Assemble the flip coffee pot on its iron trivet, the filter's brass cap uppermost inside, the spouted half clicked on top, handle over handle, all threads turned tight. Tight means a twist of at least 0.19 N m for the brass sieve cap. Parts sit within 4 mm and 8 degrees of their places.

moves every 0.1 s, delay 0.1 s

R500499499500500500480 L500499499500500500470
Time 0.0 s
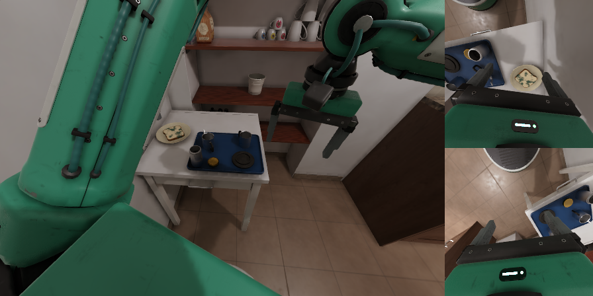C544 R543559315499600500410499543110e624518272 L427579379500600500410500543110e488488318

R505505504500499500500 L501501503504497499500
R513515513500497500500 L502505509511493496500
R521526522500495500500 L503508514517490494500
R526533529500494500500 L504509518521487492500
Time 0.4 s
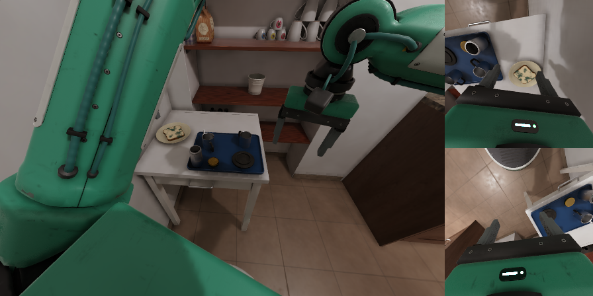C544 R547564319499600500408499540090e626521273 L428581382503599510407499537080e487487318

R529536532501494500500e510526503 L504509520523486490500e476484493
R530537533501493500500 L504508521523486488500e466481494
R529536532501493500500 L504508519523486487500e470488500
R529536533500493499500 L504508519522487486500e486502511
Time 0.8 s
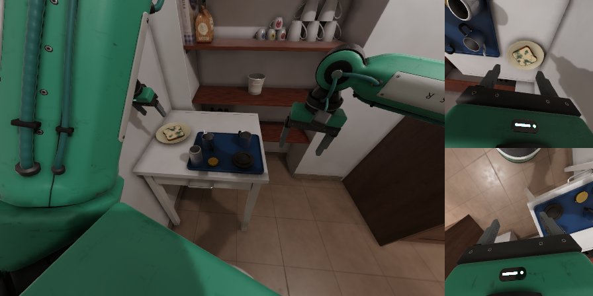C544 R559580333499600500405499531090e630532274 L429585391513589543402506517080e478481315

R530537533500493499500 L504508520522488485500e491510519
R530537533501493500500 L504507521522489484500e485511522
R529536533501494500500 L504507520522490483500e479512524
R528535533501494500500 L503505519522490482500
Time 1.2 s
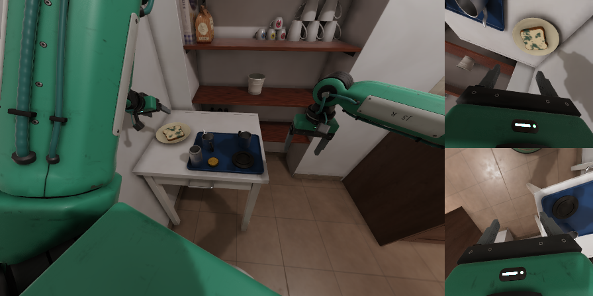C544 R573598349499600499402500520090e631545277 L431589401521564574404527504080e468483323

R525532529501494499500 L502505516520492483500
R521526524501495499500 L501503513516494486500
R514516515501497500500 L501501508511496490500e483511516
Le490505507
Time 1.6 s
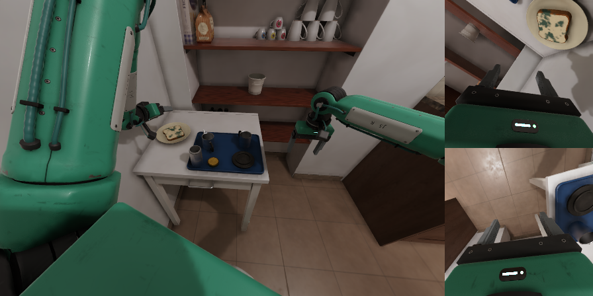C544 R582609359500600499401500514090e630550279 L432591407524542588410544504080e462489330

hold
R500498498
hold
hold
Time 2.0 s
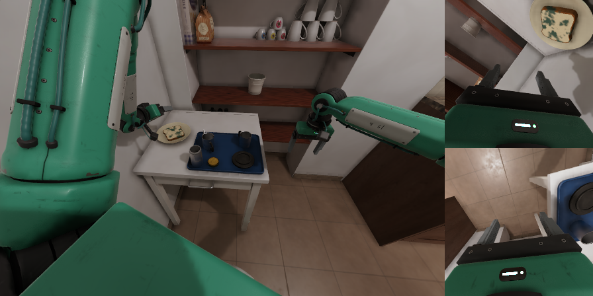C544 R583609360500600500401500513090e630551279 L432591407524539589411546504080e460489332

hold
R500498498 L500498498
hold
hold
hold
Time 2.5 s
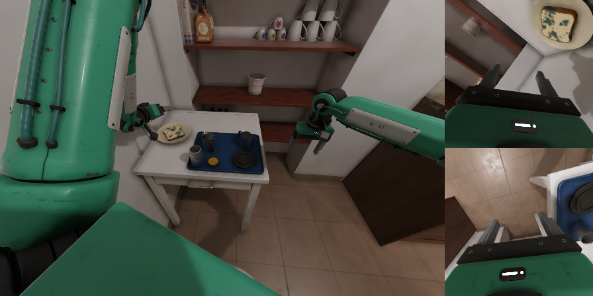C544 R583609360500600500401500513090e630551279 L432591407524539589411546504080e460489332

Le506504503
Le525513508
L500499499e543524512
Le551533513
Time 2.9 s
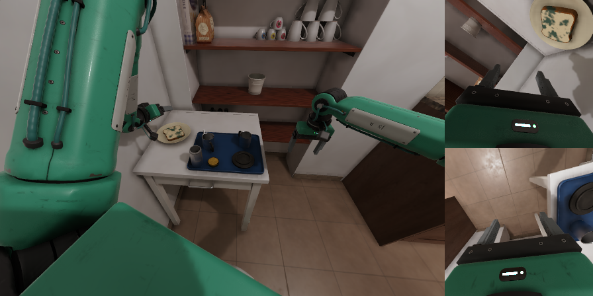C544 R583609360500600500401500513090e630552279 L432591407524539589411546504080e464491333

R500500499 Le549537511
Le546540510
Le543544509
Le539546508
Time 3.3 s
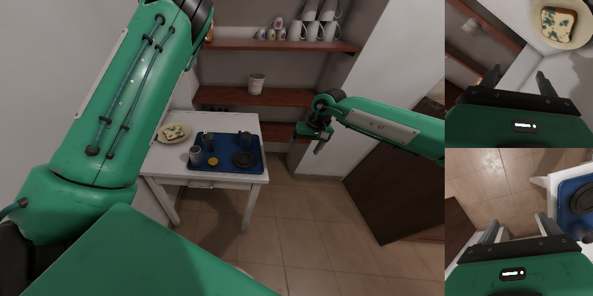C544 R583609360500600500401500513090e630552279 L432591407524539589411546504080e484506338

Le535548506
Le531550505
Le528551503
L499499499e524553502
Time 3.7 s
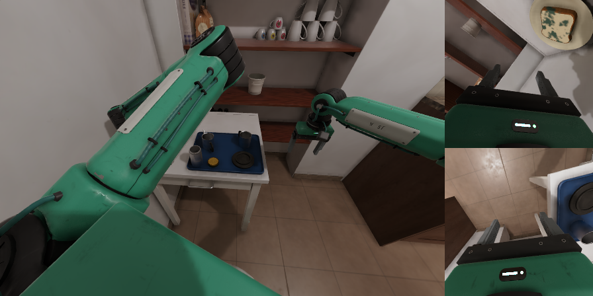C544 R583609360500600500401500513090e630552279 L432591407524540589411546504080e499525340

L499500499e520554501
Le516554500
Le512553499
L499499499e509554498
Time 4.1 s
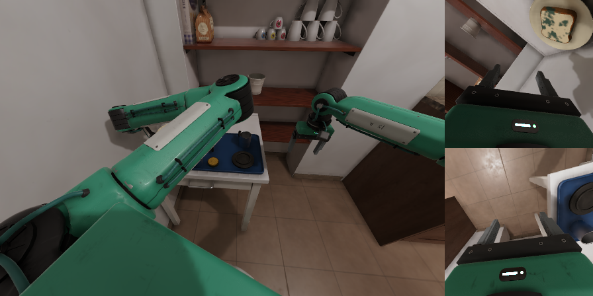C544 R583609360500600500401500513090e630551279 L432591407524540588411546504080e509553341

Le505555496
Le502554495
Le499551494
Le495552493
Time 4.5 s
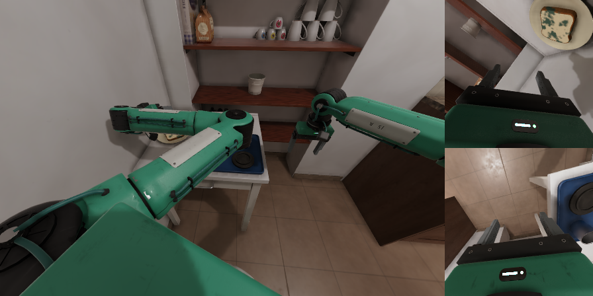C544 R583609360500600500401500513090e630551279 L432591407524540588411545504080e510569339

Le492549493
Le494532495
hold
hold
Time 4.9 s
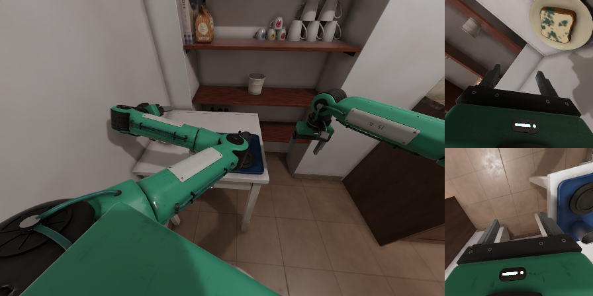C544 R583609360500600500401500513090e630551279 L432591407524540588411545504080e507588337

hold
hold
Le499505498
Le494523495
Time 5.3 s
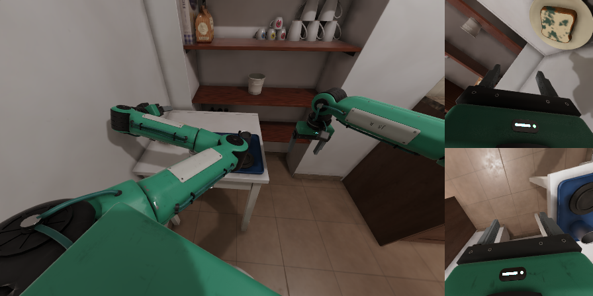C544 R583609360500600500401500513090e630551279 L432591407524539589411545504080e507588337

Le487540492
L499500499e482548490
L499499499501500499500e478547489
Le476546487
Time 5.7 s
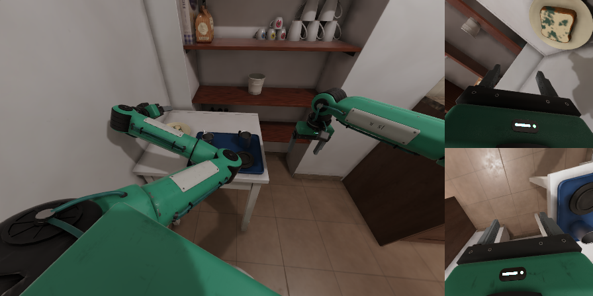C544 R583609360500600500401500513090e630551279 L432591407524540589411545504080e502602334

Le472544487
L499499499e469542487
R500499499 L499499499e466540486
Le463537485
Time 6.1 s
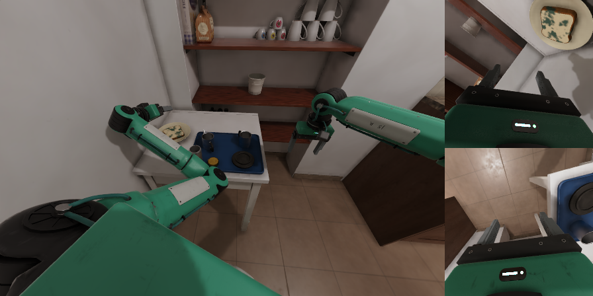C544 R583609360500600500401500513090e630551279 L432591407524539589411546504080e491620329

Le460535484
Le457532484
Le454529483
L499498499e452525483
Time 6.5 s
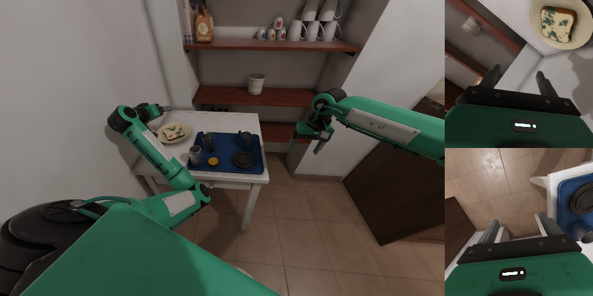C544 R583609360500600500401500513090e630551279 L432591407524539589411546504080e469638321

Le464516488
L500499498
L501499499
hold
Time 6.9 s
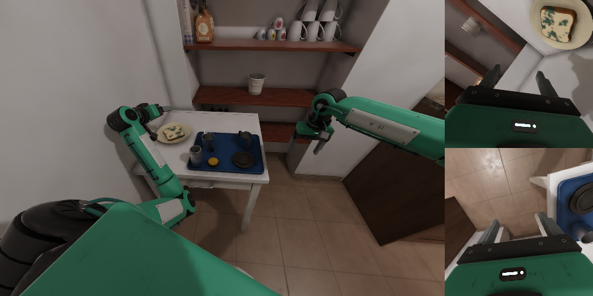C544 R583609360500600500401500513090e630551279 L432591407524539589411546504080e459643318

hold
L510499492497500492500
L521500486494501484500
L529501481492501479500
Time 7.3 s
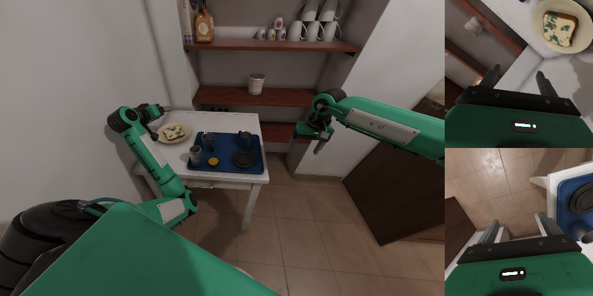C544 R583609360500600500401500513090e630551279 L435591405528540588415553503080e461642318

L532502479490500477500
L534501478488500476500
L534501478487501476500e531492495
L534501478486501477500e519499491
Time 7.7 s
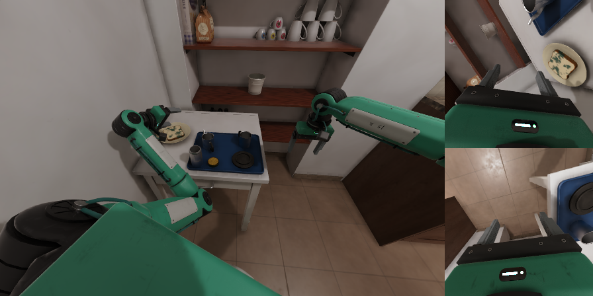C544 R583609360500600500401500513090e630551279 L449592397542541581438578493080e476639317

L533501478486501478500e510504488
L528501481487501481500e506505488
L522501484489501485500e504504490
L513500491494500491500e502503494
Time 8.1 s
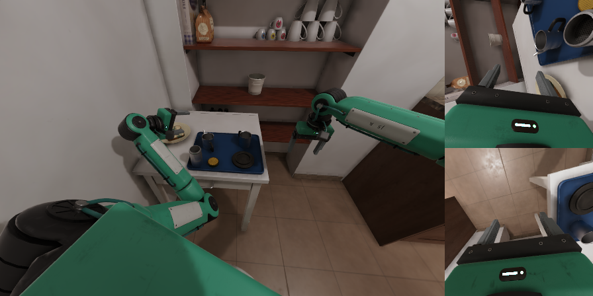C544 R583609360500600500401500513090e630552279 L462593389554541573463590477080e482639313

L504499496498500497500e501502498
L500499499
hold
hold
hold
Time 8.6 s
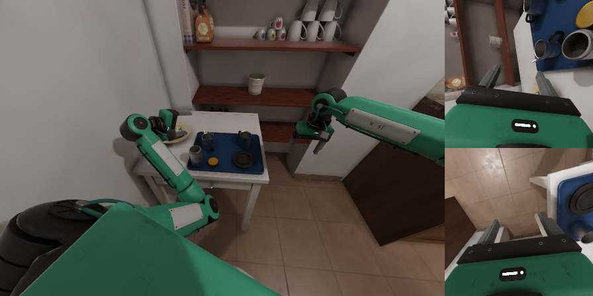C544 R583609360500600500401500513090e630551279 L464593387557541572468591473080e482640312

B501499503
B504494512
B508488526
B512481540
B516476552
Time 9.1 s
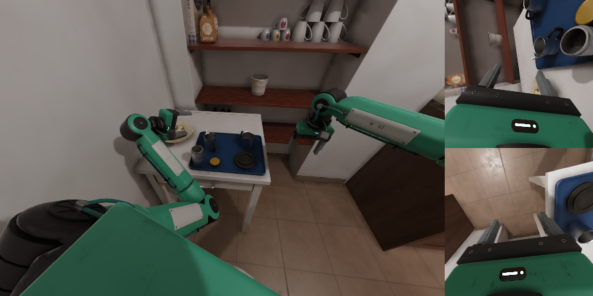C544 R583609360500600500401500513090e630552280 L464593388557541572468591474080e483640312

B520472561
B523469569
B524467574
B525466576
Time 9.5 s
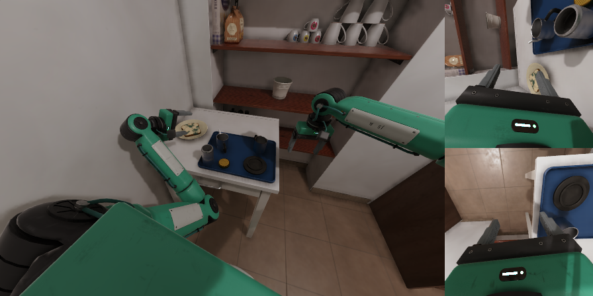C544 R583609360500600500401500513090e630552284 L464593388557541571467591473080e482640312

B525466575
B523468572
B521470566
B518474558
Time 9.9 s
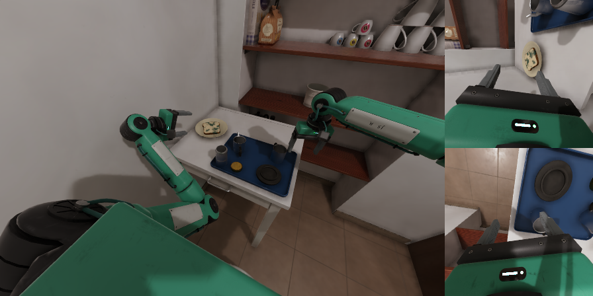C544 R583609360500600500401500513090e629551279 L464593387556541571467591473080e482640312

B515479547
B511484535
B507490521
hold
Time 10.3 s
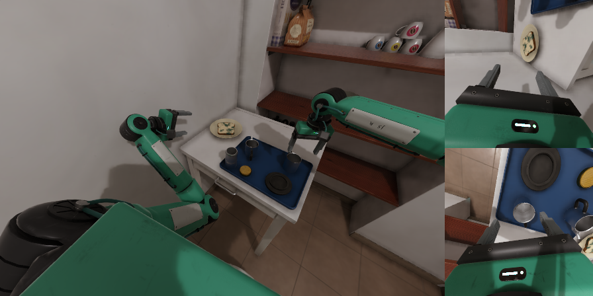C544 R582609360500600500401500513090e629551279 L464593387557541571467591473080e482640311

hold
hold
hold
hold
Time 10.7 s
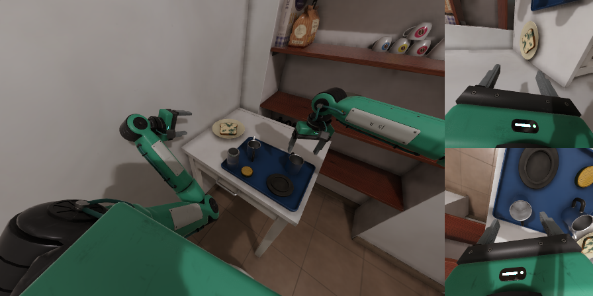C544 R583609360500600500401500513090e630551279 L464593387557541572468591474080e483640312

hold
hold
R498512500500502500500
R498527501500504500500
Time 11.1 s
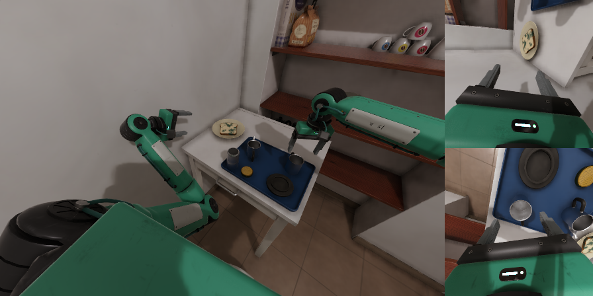C544 R583609360500600500401500514090e630552280 L464593387557541572467591473080e482640312

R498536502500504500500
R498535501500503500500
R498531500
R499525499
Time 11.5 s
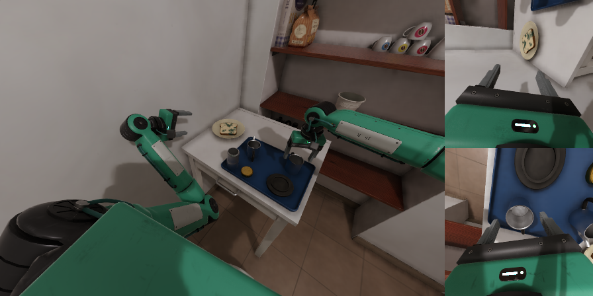C544 R582625361500600500402500519090e628560281 L464593387556541571467591473080e482640312

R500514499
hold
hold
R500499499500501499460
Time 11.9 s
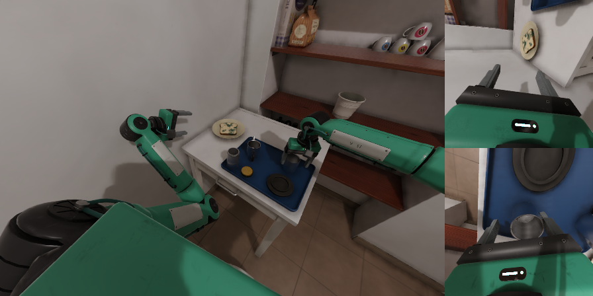C544 R582630361500600500402500519090e628562281 L464593387557541572467591473080e482640312

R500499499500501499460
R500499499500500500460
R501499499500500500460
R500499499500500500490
